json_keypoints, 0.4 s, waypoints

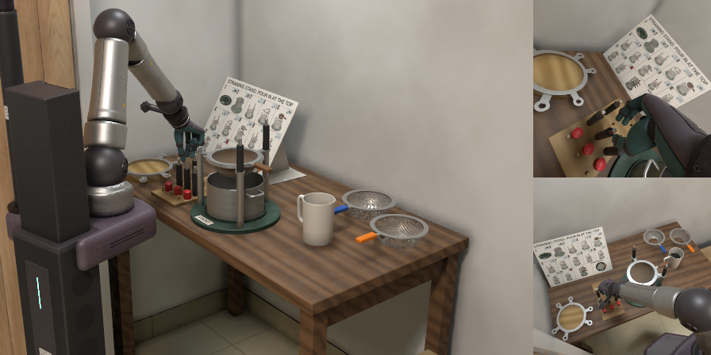R 561 185 132, 0 0 -100, 98 21 0, 24, tips 15 28 124, 24 66 125, 6 66 126, -10 40 66, -21 39 60. Base. Camera -1103 -1334 937, 75 55 -36, 59 -81 1
{"arm": {"points": [560.6, 185.0, 251.8, 539.5, 180.2, 131.7, 582.2, 189.4, 131.8], "thumb": [14.9, 27.7, 124.2], "index": [23.8, 66.3, 125.1], "middle": [6.2, 66.5, 125.6], "ring": [-10.1, 40.4, 65.6], "little": [-20.9, 39.2, 59.6]}, "base": [0.0, 0.0, 0.000]}

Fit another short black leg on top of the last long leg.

{"arm": {"points": [560.3, 184.1, 203.8, 539.1, 179.3, 83.8, 582.0, 188.5, 83.9], "thumb": [15.1, 28.1, 124.2], "middle": [6.2, 67.0, 125.5], "ring": [-10.2, 40.8, 65.2], "little": [-20.6, 39.4, 59.6]}, "base": [0.1, 0.1, 0.000]}
